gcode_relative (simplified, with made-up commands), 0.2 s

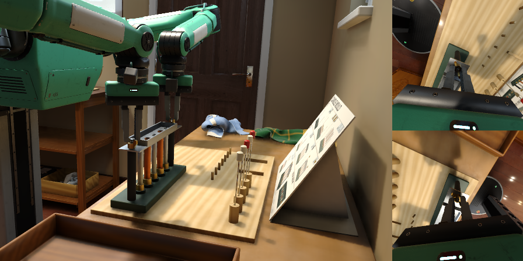R 429 -205 188, -1 0 -100, -82 -57 0, 14. L 428 64 188, 0 0 -100, 97 24 0, 13. Base. Camera 778 -922 387, -26 94 -22, 96 28 4

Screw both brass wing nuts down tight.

T1 G91 G1 X0.0 Y0.0 Z0.0 A-0.1 B0.1 C-25.9 S13.0
T2 G91 G1 X0.0 Y0.0 Z0.0 A0.0 B0.0 C-26.0 S12.9
